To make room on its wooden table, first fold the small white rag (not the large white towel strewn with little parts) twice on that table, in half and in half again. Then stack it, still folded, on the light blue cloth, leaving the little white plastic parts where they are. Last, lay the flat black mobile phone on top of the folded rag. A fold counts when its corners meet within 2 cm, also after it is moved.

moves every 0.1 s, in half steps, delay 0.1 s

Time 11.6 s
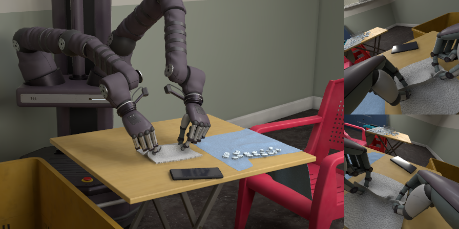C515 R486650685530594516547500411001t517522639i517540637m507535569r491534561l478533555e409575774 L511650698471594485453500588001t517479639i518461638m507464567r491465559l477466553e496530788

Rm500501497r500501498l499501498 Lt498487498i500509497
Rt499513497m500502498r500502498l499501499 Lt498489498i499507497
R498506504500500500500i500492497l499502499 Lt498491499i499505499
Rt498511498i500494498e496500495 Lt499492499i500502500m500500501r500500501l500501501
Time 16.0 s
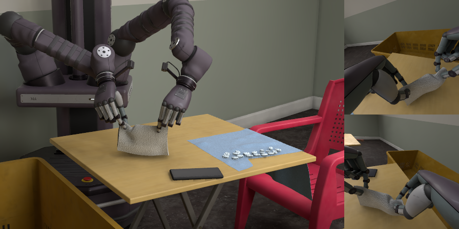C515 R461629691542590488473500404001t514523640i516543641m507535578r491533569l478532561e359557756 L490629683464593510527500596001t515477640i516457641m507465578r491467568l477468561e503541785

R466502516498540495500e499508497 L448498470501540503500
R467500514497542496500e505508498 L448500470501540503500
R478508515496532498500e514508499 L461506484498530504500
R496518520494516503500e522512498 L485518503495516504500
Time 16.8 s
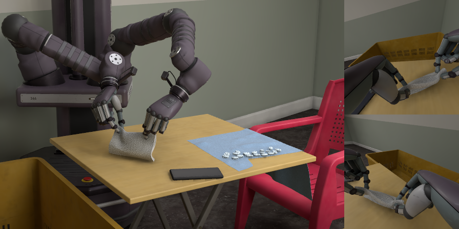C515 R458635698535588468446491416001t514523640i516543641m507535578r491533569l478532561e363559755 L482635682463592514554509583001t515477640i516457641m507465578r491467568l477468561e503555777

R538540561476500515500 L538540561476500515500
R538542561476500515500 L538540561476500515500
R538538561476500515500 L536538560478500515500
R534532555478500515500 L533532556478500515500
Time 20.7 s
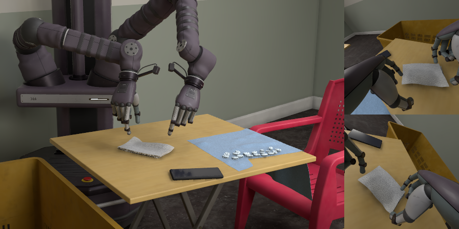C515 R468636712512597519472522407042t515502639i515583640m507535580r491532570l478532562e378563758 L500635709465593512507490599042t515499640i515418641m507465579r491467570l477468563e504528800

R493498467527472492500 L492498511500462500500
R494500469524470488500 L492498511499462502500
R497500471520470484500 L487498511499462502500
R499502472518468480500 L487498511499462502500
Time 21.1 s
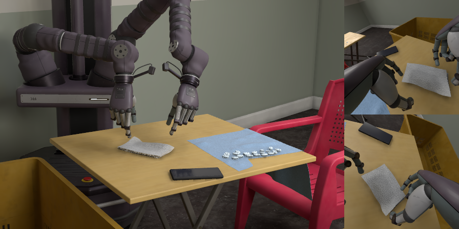C515 R467635707511592539490540409042t515502639i515583640m507535580r491532570l478532562e380568758 L499635711463593503483490598042t515499640i515418641m507465579r491467570l477468563e499522802

R501500473512468477500 L484500512498464504500
R501502473509468475500 L485500510498466504500
R503502477504468475500 L484502509496468503500
R504504480502468476500 L483502507497468501500
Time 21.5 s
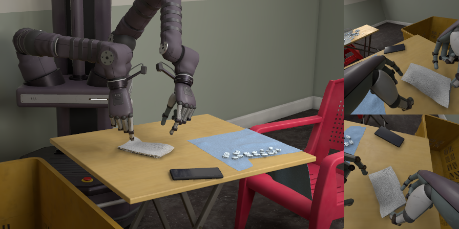C515 R467636703513586550514548413042t515502639i515583640m507535580r491532570l478532562e381574757 L497636712461592494461490592042t515499640i515418641m507465579r491467570l477468563e493517802

R505502482497468476500 L483504507497468501500
R506504485495468475500 L482502504496470503500
R505504487492470473500e487530491 L480504503496472503500
R507506490491470475500e488532493 L478506499497474501500e448492470
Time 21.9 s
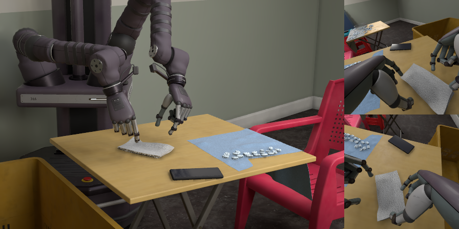C515 R469636699516584553538544419042t515502639i515583640m507535580r491532570l478532562e381578757 L494636713462591484443491582042t515499640i515418641m507465579r491467570l477468563e484514799

R509506491488470476500 L476508498496476498500e445494466
R510506494485470476500 L475508496496476498500
R511510497485470476500 L475512496496476498500
R512510499484470475500 L473510490495478497500
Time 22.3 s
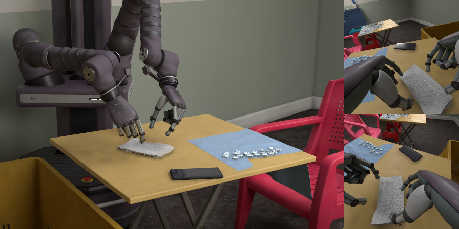C515 R471638697518584550560531426042t515502639i515583640m507535580r491532570l478532562e379583756 L490638712465590476431492572042t515499640i515418641m507465579r491467570l477468563e475512794

R512508499483472477500 L473512490495478497500
R512510499480472478500 L472512492496480495500
R513510500478474477500 L474510493494480494500
R511510501480476478500 L476508494494482494500
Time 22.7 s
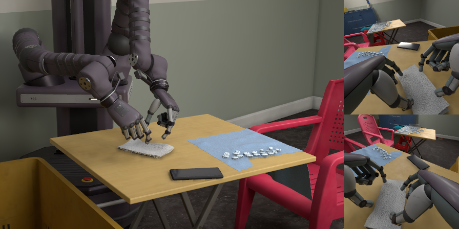C515 R473640696522587545576514437042t515502639i515583640m507535580r491532570l478532562e376587755 L486641710470590468421496562042t515499640i515418641m507465579r491467570l477468563e465513788

R508504502485484485500 L484506496496486495500
R502502501
hold
hold
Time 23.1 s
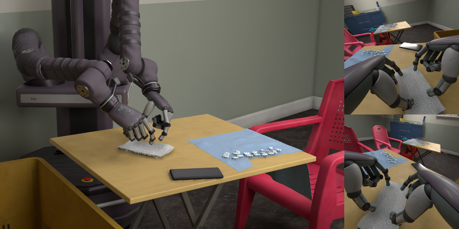C515 R475642696526589539584500445042t515502639i515583640m507535580r491532570l478532562e374591755 L483642708476590463416500554042t515499640i515418641m507465579r491467570l477468563e458515785

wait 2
R499510502 L497510501
R499522502501498498500 L498522499500502500500
R499530502 L498530499
R499526502 L498526499
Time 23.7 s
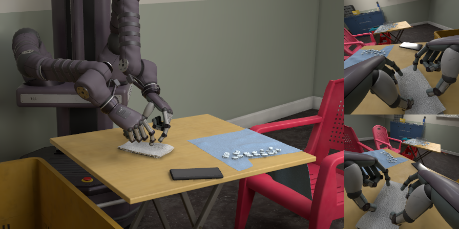C515 R475644696526588539584500445042t515502639i515583640m507535580r491532570l478532562e375592755 L483644708476590463416500555042t515499640i515418641m507465579r491467570l477468563e458516784

R499516502 L498514499
hold
hold
hold
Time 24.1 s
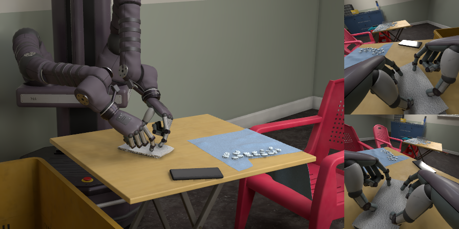C515 R475648696526588540584500446042t515502639i515583640m507535580r491532570l478532562e376593756 L483648708475590463416499555042t515499640i515418641m507465579r491467570l477468563e460518781

R499500502 L499502502
R499508502 L499508502
R499512502 L499514502
R497514501 L499514502
R496512503 L499514502
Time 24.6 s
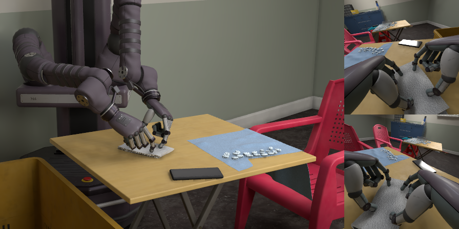C515 R475649696526588540584500446042t515501639i515582640m507535580r491532570l478532562e376594756 L483649708475590463416500555042t515499640i515418641m507465579r491467570l477468563e460519780

L497512501i500499500
L497510501t499499500
R499508502 Li499499500
Rt498500501i500499501 Lt498498500
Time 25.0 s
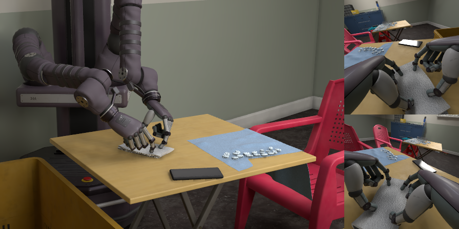C515 R475649696526588539584499446042t516502639i515583640m507535580r491532570l478532562e376594756 L483649708475590463416500555043t516500639i516418640m507465579r491467570l477468563e461520780

Li499498500
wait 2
Rt498503500i499495500 L497508501501500498500t499495500i499504501
hold
R498510504t499503500 Li500505500
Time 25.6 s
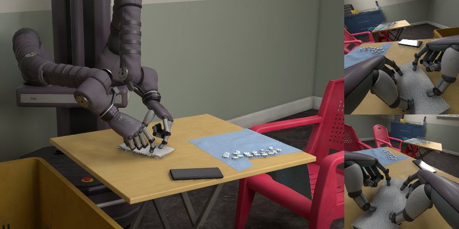C515 R475649696526588539584499446042t516501640i516582641m507535580r491532570l478532562e377594756 L483649708475590463417500555042t516499639i515418640m507465579r491467570l477468563e461520780

Ri500495500 L496506503i500505500
Ri500495500
Rt499499500i500495500 L496508503t499501500i500504500
Ri499495500 Li500504500
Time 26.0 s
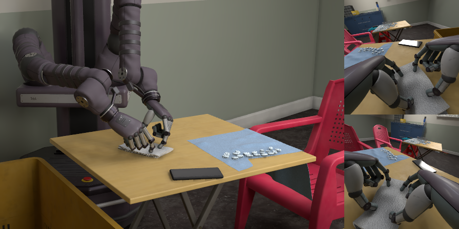C515 R475649696526588539584499446040t517502640i516578641m507535580r491532570l478532562e377594756 L483649707476590463416500555039t516498639i516422640m507465579r491467570l477468563e460520780

Ri499495500
Ri499494500 Li499504500
Li499504500
Ri500494500 Lt498501500i499504500
Ri500494500 Li499500500
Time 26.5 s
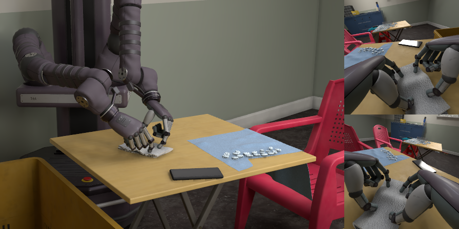C515 R475649695527588539584499446039t516501640i515574641m507535580r491532570l478532562e377594756 L483649707476590463416501555039t517499639i516424640m507465579r491467570l477468563e461520780

Ri500494500 Lt499490501i500510499m500500499r500500498l500500498
Ri500494500 Lt499478499i501520495m500500496r500500496l500500497
Ri500494500 Lt500469497i502528491
Ri500494500 Lt500472495i502523492m500500496r500500496l500499497
